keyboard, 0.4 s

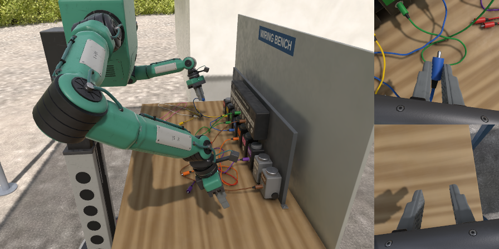R 103 581 661, 42 91 3, 8 0 -100, 36. L 73 549 1481, 31 91 -27, -64 0 -76, 14. Base. Camera 755, -1 44 90, 100 2 0

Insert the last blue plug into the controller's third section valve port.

L> d49 r19 s42 q29 x14
